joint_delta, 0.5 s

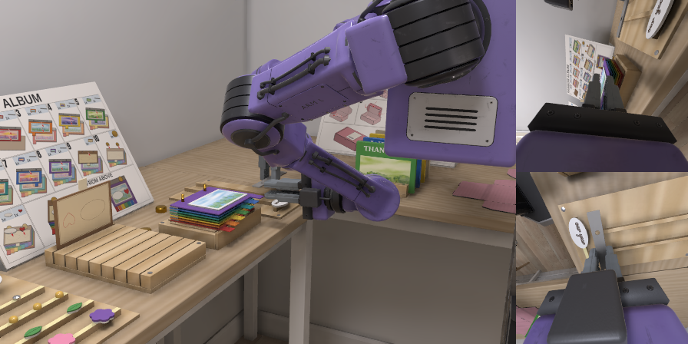R joints 100 59 58 113 -73 -78 -9, 447 -252 39, 0 0 -100, 100 -10 0, 17. L joints 69 -13 49 96 -129 -148 -84, 388 -107 52, 99 -10 -7, -7 1 -100, 12. Torso joints 805. Base. Camera -8 974 400, 35 -90 -26, -93 -37 1

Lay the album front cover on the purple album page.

R534479528502564444530483 L636678696714598740427503 B500500500
